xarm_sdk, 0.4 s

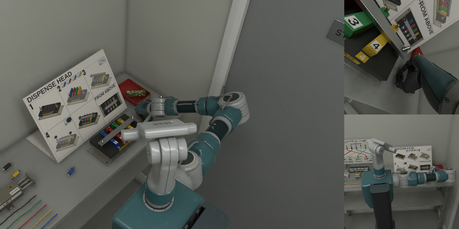R 447 -533 16, -3 -33 -94, 100 -7 -1, 11, tips 15 29 124, 16 66 125, 6 43 68, -10 40 59, -21 40 54. Base. Camera -190 478 1331, 31 -61 -73, -82 -56 12
arm.set_servo_cartesian([447.1, -533.5, 15.6, -179.6, 19.2, 86.1])
arm.set_gripper_position(96)
arm.move_thumb(15.0, 28.7, 123.8)
arm.move_index(16.2, 65.7, 125.0)
arm.move_middle(6.2, 43.4, 67.6)
arm.move_ring(-9.8, 40.3, 59.1)
arm.move_little(-21.3, 39.7, 53.9)
base.move(0.0, 0.0, 0.0)

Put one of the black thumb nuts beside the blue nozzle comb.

arm.set_servo_cartesian([447.1, -533.0, 31.7, -179.6, 19.2, 86.1])
arm.set_gripper_position(0)
arm.move_thumb(17.1, 47.0, 118.0)
arm.move_index(18.4, 47.8, 119.0)
arm.move_middle(6.3, 43.4, 63.6)
arm.move_ring(-9.8, 41.0, 56.7)
arm.move_little(-21.4, 41.0, 51.2)
